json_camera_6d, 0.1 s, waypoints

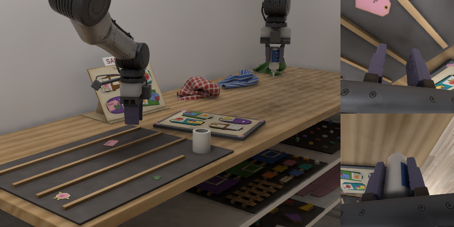R 342 -181 1644, 0 97 26, 98 6 -21, 31. L -101 12 1381, 0 97 26, 15 -26 95, 34. Base. Camera 441, 0 -97 -26
{"right": {"position": [0.342, -0.181, 1.644], "rotation": [0.221, -0.254, 0.941, 0.975, 0.056, -0.214], "gripper": 0.031}, "left": {"position": [-0.101, 0.012, 1.381], "rotation": [-0.989, -0.040, 0.141, 0.147, -0.258, 0.955], "gripper": 0.034}, "base": [0.000, 0.000, 0.000]}

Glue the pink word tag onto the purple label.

{"right": {"position": [0.342, -0.181, 1.643], "rotation": [0.222, -0.254, 0.942, 0.975, 0.057, -0.214], "gripper": 0.028}, "left": {"position": [-0.141, 0.036, 1.352], "rotation": [-0.969, -0.067, 0.237, 0.246, -0.252, 0.936], "gripper": 0.034}, "base": [0.000, 0.000, 0.001]}
